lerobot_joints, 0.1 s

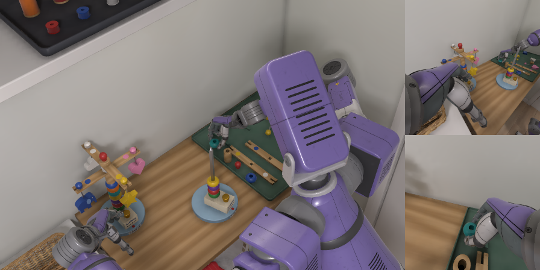R joints 113 58 -119 101 39 -30 100, 568 -225 42, 11 39 -91, 97 -26 1, 21, tips 15 21 124, 15 70 126, 6 44 68, -10 41 60. L joints 104 86 -68 98 127 -73 -9, 423 323 269, -25 -43 -87, -87 50 0, 96, tips 15 12 123, 21 -106 124, 4 -106 125, -13 -107 122. Torso joints 458. Base. Camera -219 681 1344, 47 -50 -72, -77 -63 -6
{"right_j1.pos": 113.0, "right_j2.pos": 58.3, "right_j3.pos": -118.9, "right_j4.pos": 101.4, "right_j5.pos": 39.2, "right_j6.pos": -30.5, "right_j7.pos": 100.4, "right_grip.pos": 22, "right_thumb_x.pos": 14.8, "right_thumb_y.pos": 20.7, "right_thumb_z.pos": 124.3, "right_index_x.pos": 14.7, "right_index_y.pos": 69.9, "right_index_z.pos": 125.5, "right_middle_x.pos": 6.1, "right_middle_y.pos": 43.8, "right_middle_z.pos": 68.5, "right_ring_x.pos": -9.8, "right_ring_y.pos": 40.6, "right_ring_z.pos": 60.3, "left_j1.pos": 103.5, "left_j2.pos": 85.9, "left_j3.pos": -68.4, "left_j4.pos": 98.3, "left_j5.pos": 127.2, "left_j6.pos": -72.9, "left_j7.pos": -9.2, "left_grip.pos": 100, "left_thumb_x.pos": 15.1, "left_thumb_y.pos": 12.0, "left_thumb_z.pos": 123.1, "left_index_x.pos": 21.1, "left_index_y.pos": -105.7, "left_index_z.pos": 124.2, "left_middle_x.pos": 4.0, "left_middle_y.pos": -106.2, "left_middle_z.pos": 125.3, "left_ring_x.pos": -12.5, "left_ring_y.pos": -106.9, "left_ring_z.pos": 121.5, "t1.pos": 458.4, "forward.pos": 0.0, "left.pos": 0.0, "turn_left.pos": 0.0}

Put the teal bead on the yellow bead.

{"right_j1.pos": 120.4, "right_j2.pos": 60.2, "right_j3.pos": -120.0, "right_j4.pos": 107.0, "right_j5.pos": 47.8, "right_j6.pos": -33.7, "right_j7.pos": 92.9, "right_grip.pos": 6, "right_thumb_x.pos": 15.8, "right_thumb_y.pos": 25.7, "right_thumb_z.pos": 123.3, "right_index_x.pos": 15.7, "right_index_y.pos": 63.9, "right_index_z.pos": 124.5, "right_middle_x.pos": 6.1, "right_middle_y.pos": 43.8, "right_middle_z.pos": 66.5, "right_ring_x.pos": -9.8, "right_ring_y.pos": 41.6, "right_ring_z.pos": 59.1, "left_j1.pos": 103.5, "left_j2.pos": 85.9, "left_j3.pos": -68.4, "left_j4.pos": 98.3, "left_j5.pos": 127.2, "left_j6.pos": -72.8, "left_j7.pos": -9.2, "left_grip.pos": 100, "left_thumb_x.pos": 15.1, "left_thumb_y.pos": 12.0, "left_thumb_z.pos": 123.1, "left_index_x.pos": 21.1, "left_index_y.pos": -105.7, "left_index_z.pos": 124.2, "left_middle_x.pos": 4.0, "left_middle_y.pos": -106.2, "left_middle_z.pos": 125.3, "left_ring_x.pos": -12.5, "left_ring_y.pos": -106.9, "left_ring_z.pos": 121.5, "t1.pos": 458.1, "forward.pos": -0.1, "left.pos": 0.0, "turn_left.pos": 0.0}
